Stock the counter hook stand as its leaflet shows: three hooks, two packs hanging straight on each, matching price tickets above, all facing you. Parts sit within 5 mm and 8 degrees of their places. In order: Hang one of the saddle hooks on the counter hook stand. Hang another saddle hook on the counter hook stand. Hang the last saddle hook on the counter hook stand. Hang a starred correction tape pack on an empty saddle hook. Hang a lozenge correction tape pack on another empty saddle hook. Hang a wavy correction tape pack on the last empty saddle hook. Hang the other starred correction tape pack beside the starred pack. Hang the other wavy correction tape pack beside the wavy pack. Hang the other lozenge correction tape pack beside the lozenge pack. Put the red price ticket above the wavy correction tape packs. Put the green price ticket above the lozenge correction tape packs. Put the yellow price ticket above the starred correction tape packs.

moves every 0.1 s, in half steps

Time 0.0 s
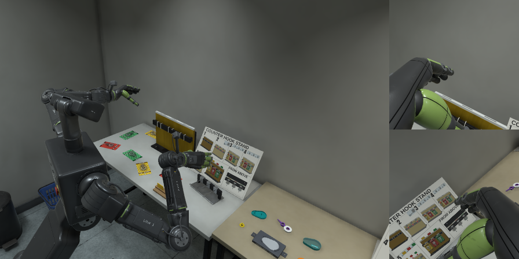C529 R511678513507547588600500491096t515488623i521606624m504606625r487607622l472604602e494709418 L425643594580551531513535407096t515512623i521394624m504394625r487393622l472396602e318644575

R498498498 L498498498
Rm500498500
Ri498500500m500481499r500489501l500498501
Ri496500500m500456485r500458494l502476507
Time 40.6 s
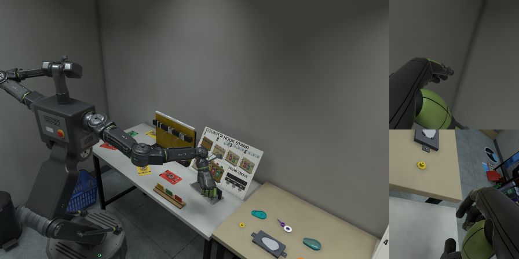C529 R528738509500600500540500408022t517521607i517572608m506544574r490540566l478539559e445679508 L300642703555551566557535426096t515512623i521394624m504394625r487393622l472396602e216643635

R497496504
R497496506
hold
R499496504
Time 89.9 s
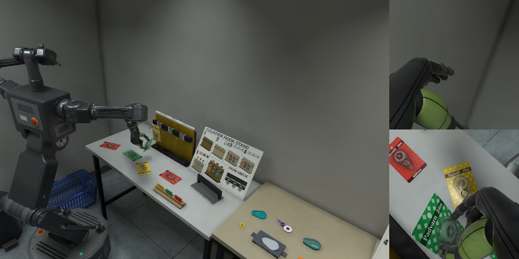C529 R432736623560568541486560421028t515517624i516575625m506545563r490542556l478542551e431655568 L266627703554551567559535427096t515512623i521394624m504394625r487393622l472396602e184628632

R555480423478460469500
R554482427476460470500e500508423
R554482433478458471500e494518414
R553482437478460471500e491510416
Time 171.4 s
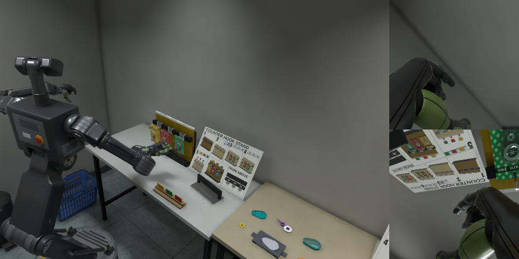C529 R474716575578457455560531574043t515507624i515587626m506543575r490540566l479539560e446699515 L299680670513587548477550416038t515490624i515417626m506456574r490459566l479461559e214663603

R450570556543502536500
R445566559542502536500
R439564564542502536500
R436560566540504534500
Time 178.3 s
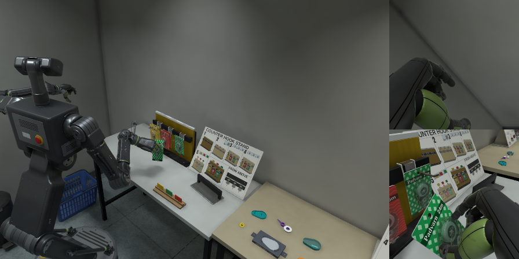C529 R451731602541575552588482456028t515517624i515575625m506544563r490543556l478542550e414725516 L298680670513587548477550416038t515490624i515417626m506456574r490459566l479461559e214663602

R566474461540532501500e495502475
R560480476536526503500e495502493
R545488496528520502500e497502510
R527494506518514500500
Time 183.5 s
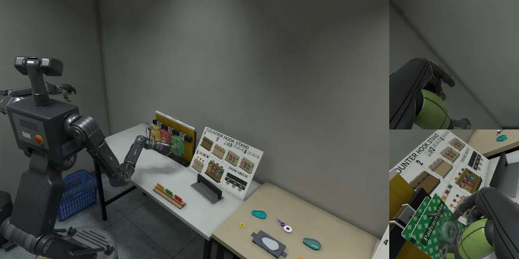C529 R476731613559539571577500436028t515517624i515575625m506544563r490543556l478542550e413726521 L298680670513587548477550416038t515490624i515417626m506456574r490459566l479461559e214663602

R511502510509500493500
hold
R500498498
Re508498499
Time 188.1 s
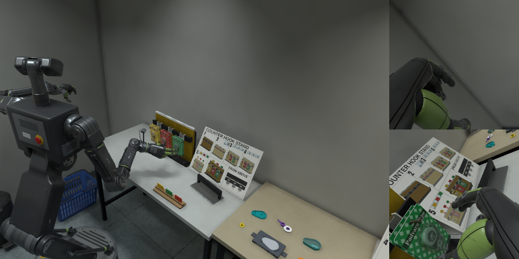C529 R469729602565536567572499431079t515501625i523594625m507597626r490541566l479539560e410727514 L298680670513587548477550416038t515490624i515417626m506456574r490459566l479461559e214663603

R482456455492536511500t500512500i500489500m500489500
R485448447493542523500t500511500i500488500m500488500
R499448447495540534500t500513500i500487500m500488500e477502567
R515454452501532538500t500512500i500488500m500488500e487496567
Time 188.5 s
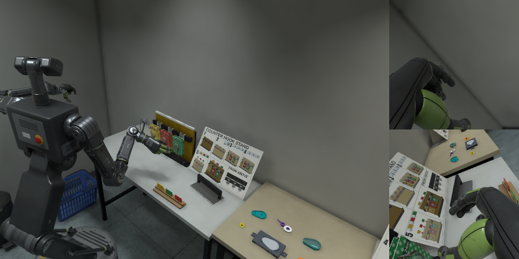C529 R467719591572552546549507413051t515515625i523579625m507584626r490541566l479539560e404729525 L298680670513587548477550416038t515490624i515417626m506456574r490459566l479461559e214663603

R522464459503518535500t500510500i500488500m500488500e497492552
R521472465504508527500t500509500i500488500m500488500e505492535
R513484480502504514500t500509500i500495500m500487500
Rt500503500i500495500m500494500
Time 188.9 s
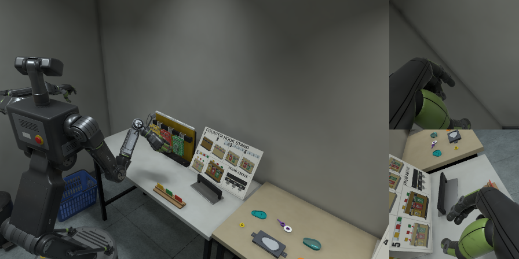C529 R470715586566563542542516411027t515526625i523568625m507569626r490541566l479539560e405728532 L298680670513587548477550416038t515490624i515417626m506456574r490459566l479461559e214663602

Rt500504500i500497500m500494500
Rt501503499m500498499r500500499
Rt500502499r500499500 B501501498
Rt500501500m500499500 B508500487
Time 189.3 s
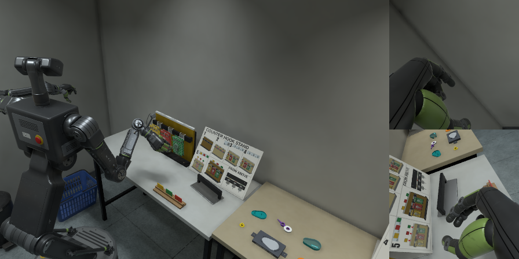C529 R470715585566562542541516410021t515529624i523565625m506565625r490540566l479539560e405727533 L299680671513587548476550417038t515490624i515417626m506456574r490459566l479461559e214663603

B519497470
B530494454
B536493444
B538493440
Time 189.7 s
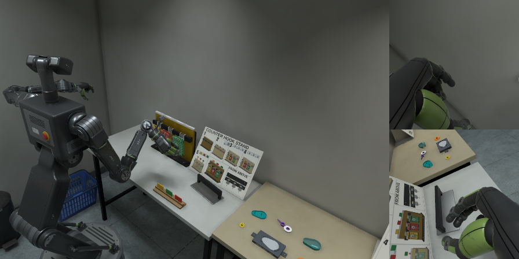C529 R485715575571563531528516405021t515529625i523565625m506565626r490540566l479539560e411727533 L328681685520587545464550421038t515490624i515417626m506456574r490459566l479461559e231664627

B535494444
B528495455
B518497471
B507499488
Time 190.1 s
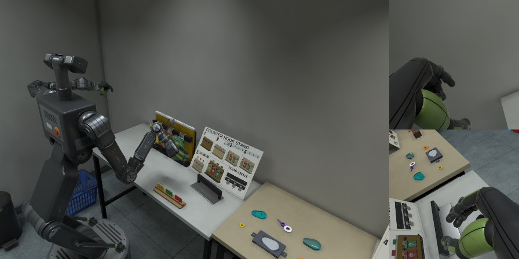C529 R496715565575563523516516403021t515529625i523565625m507565626r490540566l479539560e418728531 L354681692525587543455550426038t515490624i515417626m506456574r490459566l479461559e252662649

hold
hold
hold
hold
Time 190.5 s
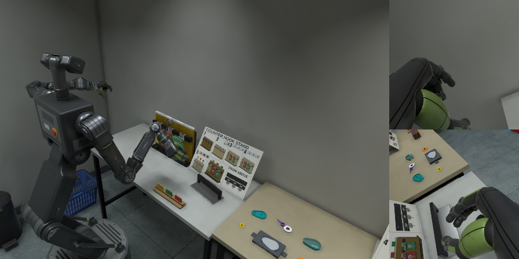C529 R495715564575562523516516403021t515529625i523565625m507565626r490540566l479539560e418727531 L352680691525587543455550426038t515490624i515417626m506456574r490459566l479461559e253662649

hold
hold
hold
hold
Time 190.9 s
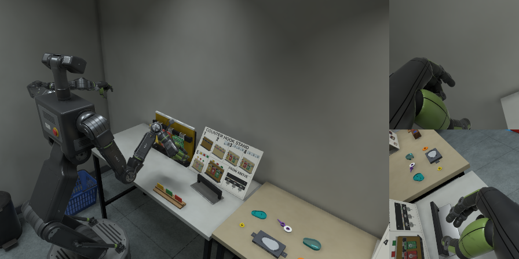C529 R496715565575562523516516403021t515529625i523565625m507565626r490540566l479539560e418727531 L353680692525587543455550426038t515490624i515417626m506456574r490459566l479461559e253663649

R499498496
R501500496500502502500
R498506488502512514500
R495514475503522525500e500492546
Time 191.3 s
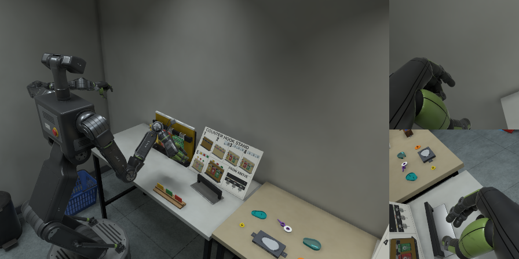C529 R495716563571567519509518402021t515529625i523565625m507565626r490540566l479539560e419727533 L352680692525587543455550426038t515490624i515417626m506456574r490459566l479461559e253663649

R491522462504528533500e475490581
R488530456503534539500e465480606
R484536453502538543500e475468610
R484540453502538543500e491458598
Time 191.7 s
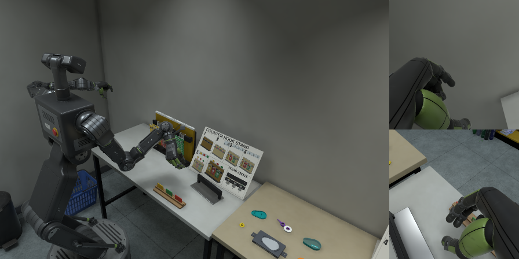C529 R491724553551586505478518404021t515529625i523565625m507565626r490540566l479539560e413723553 L352681692525587543455550426038t515490624i515417626m506456574r490459566l479461559e253663649

R488542456500540542500e509450584
R492544456498540542500e527444568
R494544453498540542500e541444552
R495546447499540538500e552452529
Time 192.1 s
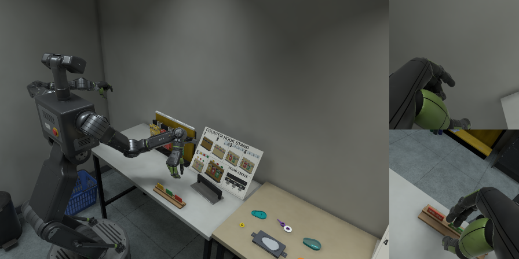C529 R488735544521598493447506415021t515529625i523565625m507565626r490540566l479539560e418711568 L353680692525587543455550426038t515490624i515417626m506456574r490459566l479461559e253663649

R493552430496534528500e543482496
R491556420494524513500e523514465
R489554436494510497500e492538453
R491546462496500487500e472546456
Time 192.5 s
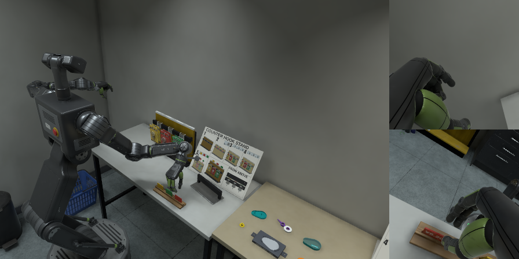C529 R486747529513598487435499424021t515529625i523565625m507565626r490540566l479539560e423713563 L353680692525587543455550426038t515490624i515417626m506456574r490459566l479461559e253662649

R494526483
hold
R500498500500498500500
hold
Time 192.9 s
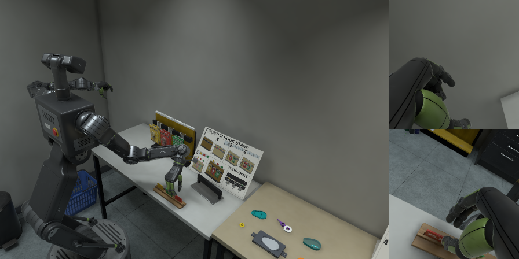C529 R486749529516598487436500423021t515529625i523565625m507565626r490540566l479539560e420716560 L352680692525587543455550426038t515490624i515417626m506456574r490459566l479461559e253663649

hold
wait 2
R501500496
hold
hold
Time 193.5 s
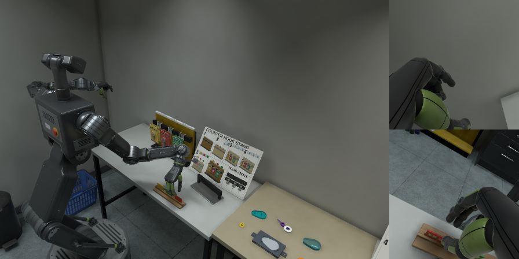C529 R486749528516598487436500423021t515529625i523565625m507565626r490540566l479539560e420716560 L352680692525587543455550426038t515490624i515417626m506456574r490459566l479461559e253663649

R502502498
R505512505e504504488
R509520509e507508481
R507524505e505510480
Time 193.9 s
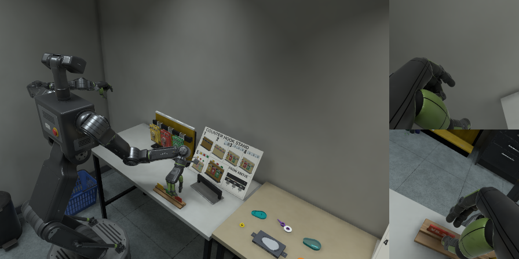C529 R487752530516598487436500423021t515529625i523565625m507565626r490540566l479539560e421717558 L352680692525587543455550426038t515490624i515417626m506456574r490459566l479461559e253663649

R502524500e500510484
R500524498
R500520498
R498512498
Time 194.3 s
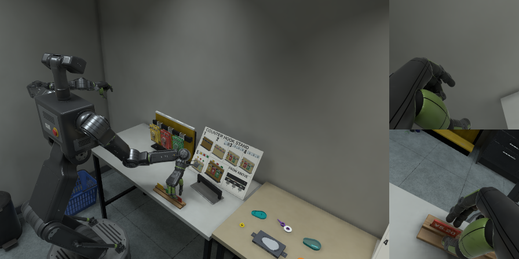C529 R487757530516598487436500423021t515529625i523565625m507565626r490540566l479539560e421719555 L352680692525587543455550426038t515490624i515417626m506456574r490459566l479461559e253663649

hold
hold
Rt500506500i500495500m500494500
hold
Ri500495500m500494500
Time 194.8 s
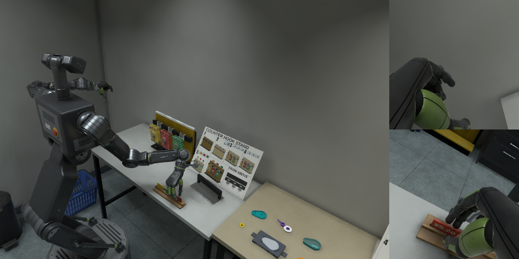C529 R487758530516598487436500423013t515533625i523561626m507561626r490540566l479539560e420719555 L352680692525587543455550426038t515490624i515417626m506456574r490459566l479461559e253663649

Rt500506500i500495500m500494500
Rt500505500i500495500m500494500
Rt500505500i500494500m500494500
Rt500506500i500494500m500495500
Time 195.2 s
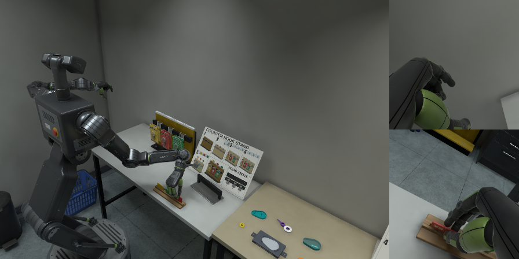C529 R487758530516598487436500423002t515538625i523556626m507555626r490540566l479539560e420719555 L352680692525587543455550426038t515490624i515417626m506456574r490459566l479461559e253663649

Rt500503499i500497500m500498499
Rt501509497i499498498m499495497r500501499l500500499
Rt501515494i499495497m499493495r500500497l500500497
Rt502519492i498493496m499491495
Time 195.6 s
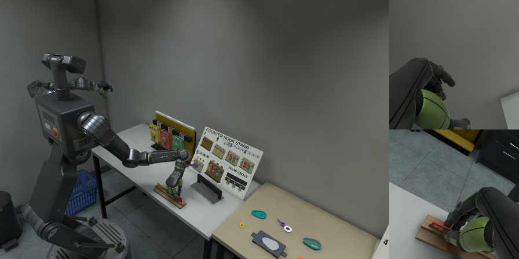C529 R487758530516598487436500423000t515540625i523554625m506554626r490540565l479539559e420719555 L352680692525587543455550426038t515490624i515417626m506456574r490459566l479461559e253663649

R500500498t502517493r500500497l501500497
Ri498492497m499490495r500500497l501501498
Rr500500497l501501498
Rr500500497l500500498
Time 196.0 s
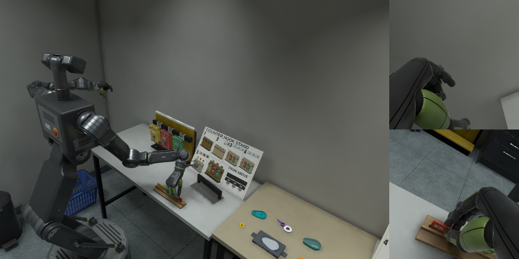C529 R487758530516598487436500423000t515541624i523554625m507554625r490540561l479540555e420719555 L352680692525587543455550426038t515490624i515417626m506456574r490459566l479461559e253663649

R500496498r500500497l500500498
R500486498
R500474498r500501497l500501498
R500468498
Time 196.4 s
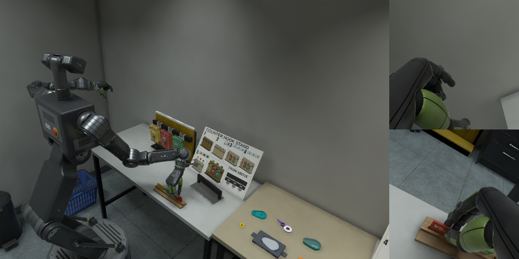C529 R487755530516598487436500423000t515541624i523554625m507554625r490540559l479540553e421718556 L353680692525587543455550426038t515490624i515417626m506456574r490459566l479461559e253663649

R500468500500496498500
R501464506501484496500r500501499l500501499
R504462515499472494500
R508456529499460494500e477514491
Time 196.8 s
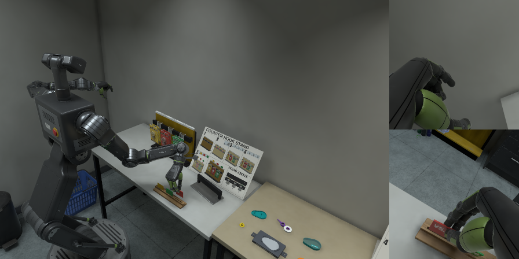C529 R488747532520597489446502416000t515541624i523554625m506553625r490541557l478542552e418719557 L353680692525587543455550426038t515490624i515417626m506456574r490459566l479461559e253663649

R510450544499452494500t501516494r500501499l500500499e480516483
R511448554497448494500e484512486
R510448562497446495500e487510488
R507450566497446495500e493508491
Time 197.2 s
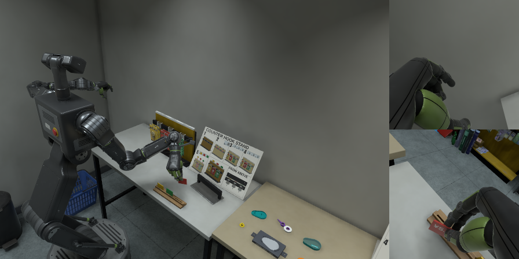C529 R490736544527596496482501402000t515541624i523554625m506553625r490542556l478542551e415722553 L352680692525587543455550426038t515490624i515417626m506456574r490459566l479461559e253663649

R503450569497446495500e497506492
R500450571496446497500e501502494
R498450570496446497500e502498500
R496450572496446497500
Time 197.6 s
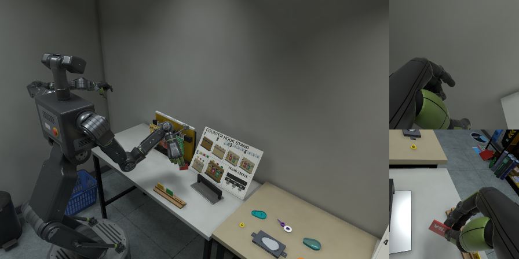C529 R491725561529596505524498403000t515541624i523554625m506553625r490542556l478542551e415723552 L352680692525587543455550426038t515490624i515417626m506456574r490459566l479461559e253663649

R492450574494446497500
R490450573496448497500e509492509
R490450573496448499500e519490507
R488452573494446499500e519488511
